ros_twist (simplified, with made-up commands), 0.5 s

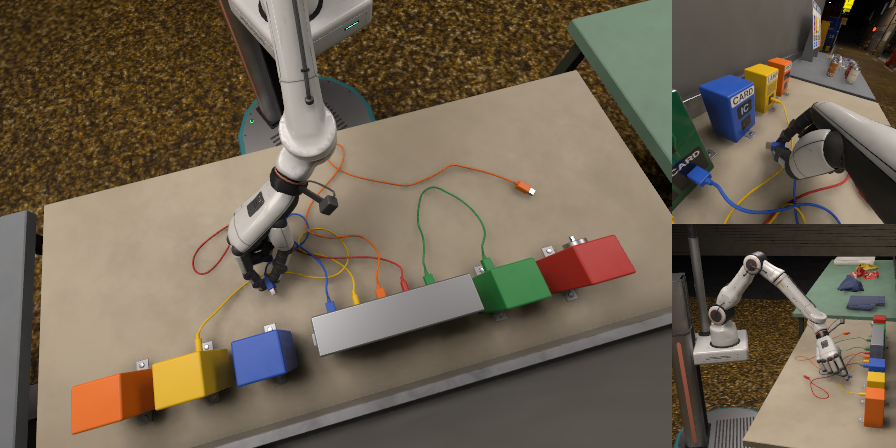R 626 -425 856, 41 -17 -90, -26 -96 6, 0, tips 34 74 169, 32 102 183, 9 62 105, -14 57 94, -30 56 85. Base. Camera 815 -380 1510, -29 16 -94, 60 80 -4

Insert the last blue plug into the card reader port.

twist: {linear: {x: 0.005, y: 0.001, z: 0.026}, angular: {x: 0.66, y: -0.16, z: -0.15}}
gripper: {position: 0.000}
thumb: {thumb_x: 0.000, thumb_y: 0.000, thumb_z: 0.000}
index: {index_x: 0.000, index_y: 0.000, index_z: 0.000}
middle: {middle_x: 0.000, middle_y: 0.000, middle_z: 0.000}
ring: {ring_x: 0.000, ring_y: 0.000, ring_z: 0.000}
little: {little_x: 0.000, little_y: 0.000, little_z: 0.000}
cmd_vel: {linear: {x: 0.000, y: 0.000}, angular: {z: 0.000}}
